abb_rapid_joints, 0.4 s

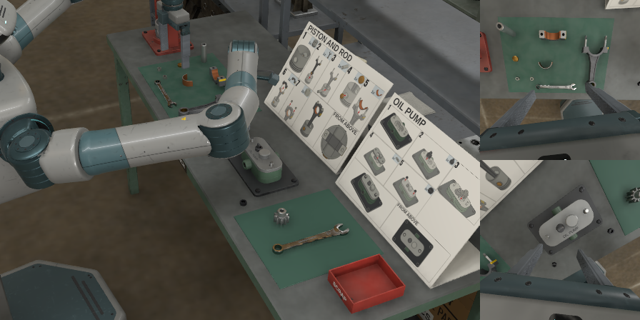R joints 107 38 -100 94 -77 89 -74, 639 -220 899, 0 1 -100, -78 -63 0, 88. L joints 104 33 -88 86 101 -100 54, 660 196 953, 0 0 -100, 0 -100 0, 128. Torso joints 543. Base. Camera -193 -1442 1958, 45 65 -61, 84 -55 2
T_ROB_R: MoveAbsJ [106.6,38.0,-99.8,93.9,-76.9,89.4,-74.0], vmax, fine, tool0;
T_ROB_R: g_MoveTo 88.5;
T_ROB_L: MoveAbsJ [104.0,33.0,-88.4,86.2,101.0,-99.9,54.3], vmax, fine, tool0;
T_ROB_L: g_MoveTo 128.0;
Set_torso [543.5];
Set_base [0.0,0.0,0.0];

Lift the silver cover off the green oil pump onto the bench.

T_ROB_R: MoveAbsJ [107.9,39.3,-103.4,86.1,-76.6,89.0,-39.7], vmax, fine, tool0;
T_ROB_L: MoveAbsJ [104.0,33.0,-88.3,86.1,101.1,-100.0,54.3], vmax, fine, tool0;
